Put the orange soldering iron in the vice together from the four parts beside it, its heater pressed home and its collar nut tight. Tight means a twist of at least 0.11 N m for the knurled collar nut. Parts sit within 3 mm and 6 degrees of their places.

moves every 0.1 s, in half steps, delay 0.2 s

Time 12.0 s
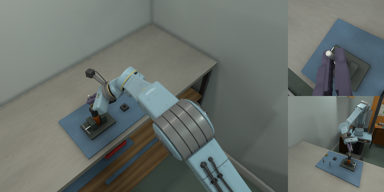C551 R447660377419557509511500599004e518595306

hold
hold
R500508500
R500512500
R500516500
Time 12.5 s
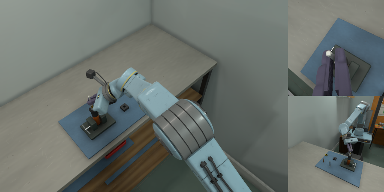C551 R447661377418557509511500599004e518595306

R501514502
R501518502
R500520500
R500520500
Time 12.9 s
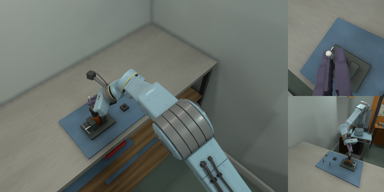C551 R447662377418557509511500599004e518596307

R500512500
R501504502
R501498502
R500496500
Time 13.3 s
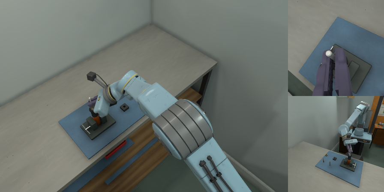C551 R447663377418556509511500599004e518596307

hold
hold
R501498502
R501500502500500500510
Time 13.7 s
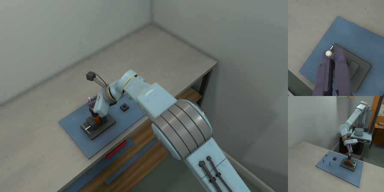C551 R447663377419558509511500599004e518596307

R501500502500500500509
hold
hold
R503500498500500500525
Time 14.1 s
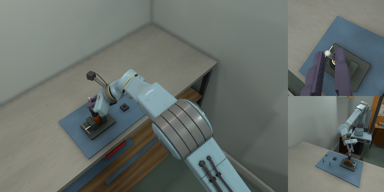C551 R447663378419558509511500599015e518596307

R523498501
R543498508
R560508533500506500500
R566522557500510500500
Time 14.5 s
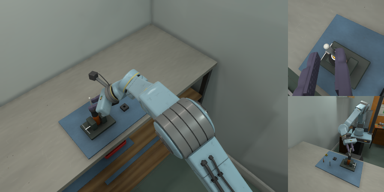C551 R450663378419558509511500599030e519595307

R567532575500512500500
R564536581500514500500e512536546
R558538584500516500500
R556540588500516500500
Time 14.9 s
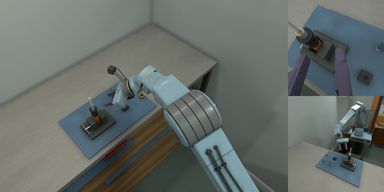C551 R465668391420558515519500598040e524597314

R549540592501518502500
R536540594501518502500
R524540597500516500500
R515540597500516500500
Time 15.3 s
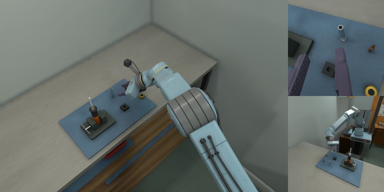C551 R476676410422557525531500595040e527608325

R505534579502514499500
R499524556503510501500
R497512531501506502500
hold
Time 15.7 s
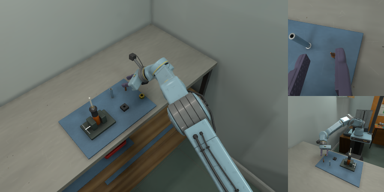C551 R479685429425558533541500591040e530626336

hold
hold
R500500500
hold
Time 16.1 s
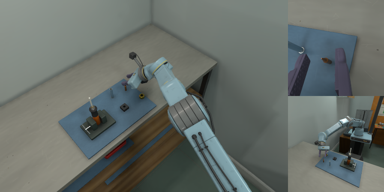C551 R479685432426557535542500591040e530631338

R496510497
R491530491
R486546487
R485550485
R488540486500500500482
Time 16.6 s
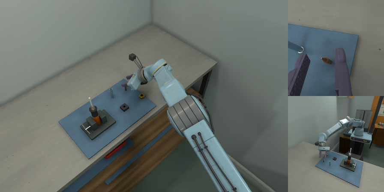C551 R478688431426557535542500591040e530632338

R492526490
R496514493
hold
hold
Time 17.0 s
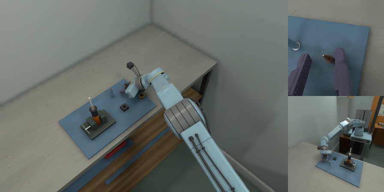C551 R475697428426557535542500591032e528635338

hold
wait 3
R500500500500500500478
hold
hold
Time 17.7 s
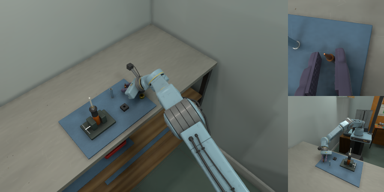C551 R475698428426557535542500591022e528635338

hold
hold
hold
R501486502
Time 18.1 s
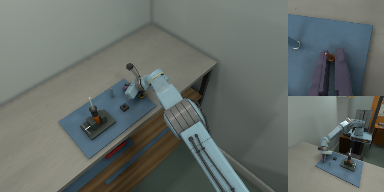C551 R475698428426557535542500591009e528635338

R501462502e493480488
R497432495
R490414483502496499500
R479410462500490500500
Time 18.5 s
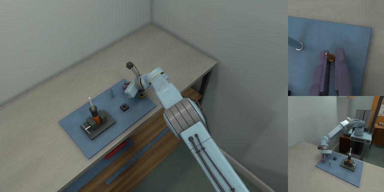C551 R475694428425557534542500591008e527633337

R470420441500486500500
R463426429499482498500
R460428424499480498500
R461432426500482500500
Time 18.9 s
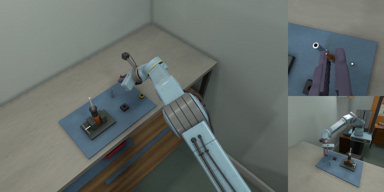C551 R471676420423557530536500593008e525618330

R463432425500482500500
R464434426500480500500
R464436431500482500500
R471448443497486499500
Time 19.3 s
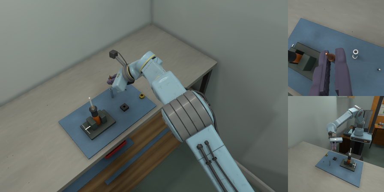C551 R462660403420557519523499597008e524604319

R479462459499490498500
R487480477500494500500
hold
hold
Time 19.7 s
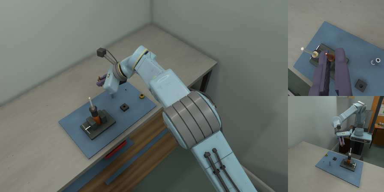C551 R456648391419558511512499599008e523596312

hold
R489500485
R479500470
R472500463
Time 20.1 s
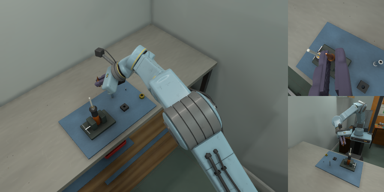C551 R455648389419557510511500599008e523595311

R472502463e483492473
R473504464e483492473
R477504467
R488508482
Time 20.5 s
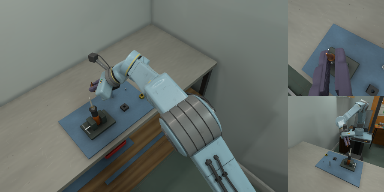C551 R450648382419557510511500599008e521593306

R496510493
R499512498
R500512500
R500514500
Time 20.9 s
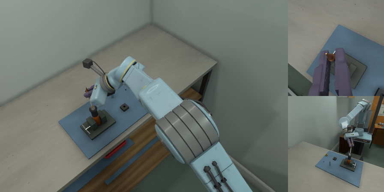C551 R447649378419557510512500599008e519592303

R500512500
hold
hold
R500500500
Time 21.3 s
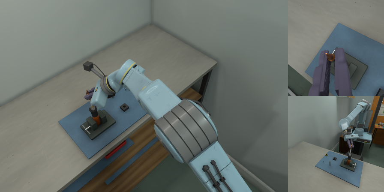C551 R447652378419557510511500599008e519593304

hold
R500502500
R500508500
R500516500
R500520500
R500518500
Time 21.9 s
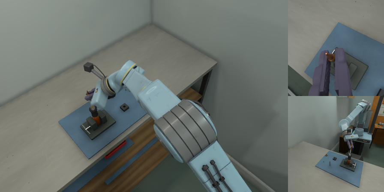C551 R447654378419557510512500599008e519593304

R500514500
R500512500500500500510
hold
hold
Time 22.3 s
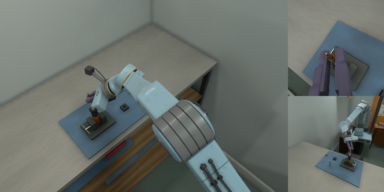C551 R447657378419557510511500599008e518594305

hold
hold
hold
R520498503500500500528
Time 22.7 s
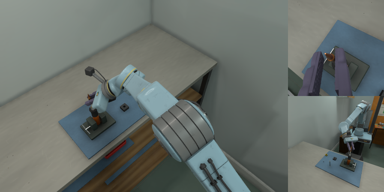C551 R447658378419557510511500599018e518595305

R538498506
R549506523500502500500
R550522541500506500500
R549536560500510500500
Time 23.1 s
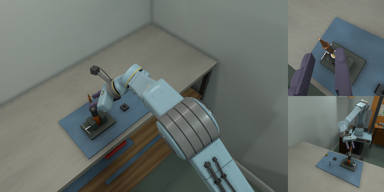C551 R452657379419557510512499599038e520593306

R542542568500510500500
R535546575500512500500
R531546576500512500500
R522548581500512500500
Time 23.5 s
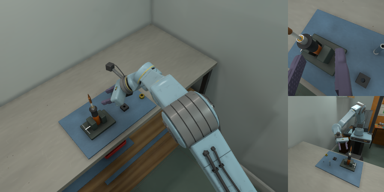C551 R462665392420557515518499598046e523598314

R510548584500514500500
R495548578500514500500
R488544573501512502500
R485532559501508502500
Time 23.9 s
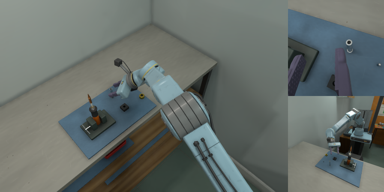C551 R466676410422558523528500596046e524611325

R485522543500506500500
R489510522
hold
R500498500503502501500
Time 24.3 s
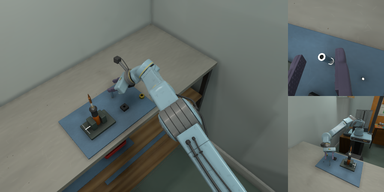C551 R463683422423558527533500594046e523628333

hold
R497500499500500500500
R500498500
hold
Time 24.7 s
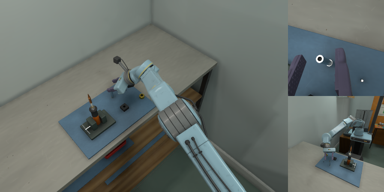C551 R463683422423557528534499594046e523628333

R499502498
R493518492
R488536486e484512493
R486544483
R488540482500500500479
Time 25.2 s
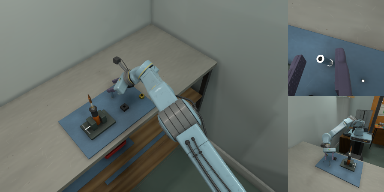C551 R462684421423557528534500594046e523629333

R492530486
R495520491
hold
hold
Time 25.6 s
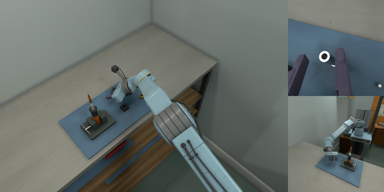C551 R460693418423557528534500594036e520631332

hold
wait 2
R500500500500500500475
hold
hold
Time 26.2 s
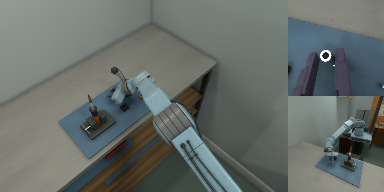C551 R459694417423557528534500594025e520631332

hold
hold
hold
R501488502
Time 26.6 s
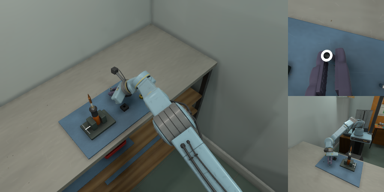C551 R459694417423557528534500594011e519631331

R501466502
R501438497
R500418491500498500500
R495408478500494500500
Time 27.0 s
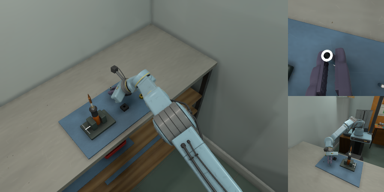C551 R459690417423557528534500594011e520629331

R493410463500490500500
R494412453500486500500
R495414450500486500500
R494416448499486498500e501444461
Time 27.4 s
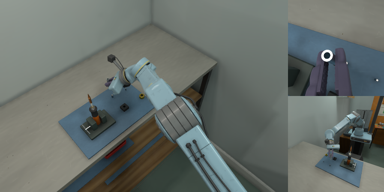C551 R459671412422557525530499595011e521616326

R493414447499486498500
R492418449500486500500
R494422453500486500500
R496438461500488500500
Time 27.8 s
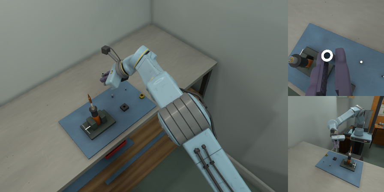C551 R458652401420558517520499598011e522603317

R496454472500492500500
R498474485
R499490494
hold
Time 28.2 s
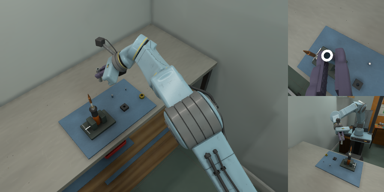C551 R457638392419557510512499599011e524595311

hold
hold
R488502482
R472506463
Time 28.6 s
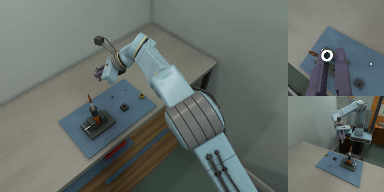C551 R457637391419557510511499599011e524594311

R463506450
R466508451
R472514458
R479522470
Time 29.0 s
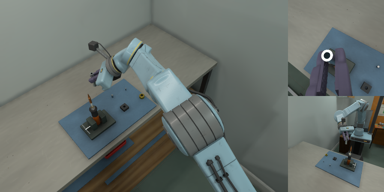C551 R452638385419557510511499599011e522592306

R489526485
R497532495
R498540501498498497500
R498548505
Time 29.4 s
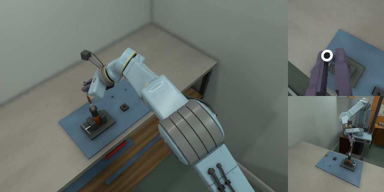C551 R447641378418556510512499599011e521590302

R497548504
R497530499
R500540500
R497556502
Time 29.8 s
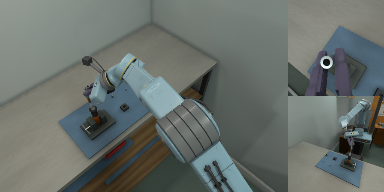C551 R447647378418557509511500599011e520592303

R497572502
R497546502e485518506
R501526502
R500518500
